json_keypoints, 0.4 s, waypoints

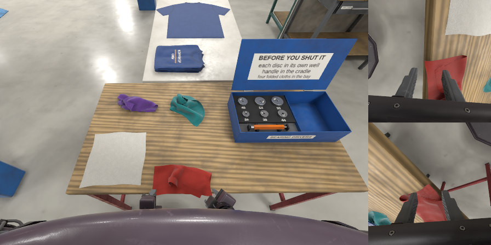R 249 -108 32, 51 13 -85, -73 59 -35, 42. L 244 121 33, 59 0 -80, 80 -3 59, 42. Base. Head 0 56. Camera 123 -1 749, 56 0 -83, 0 -100 0
{"right": {"points": [187.6, -123.6, 133.6, 271.6, -126.1, 42.6, 226.8, -89.5, 21.2]}, "left": {"points": [172.6, 120.9, 129.9, 268.9, 120.4, 51.8, 219.0, 122.2, 15.0]}, "base": [0.0, 0.0, 0.000], "head": [-0.001, 0.979]}

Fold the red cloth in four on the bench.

{"right": {"points": [145.1, -118.2, 96.2, 255.1, -119.0, 39.2, 215.7, -99.0, -3.8]}, "left": {"points": [131.4, 129.2, 89.4, 246.6, 121.2, 44.4, 210.5, 123.9, -5.9]}, "base": [0.0, 0.1, 0.000]}
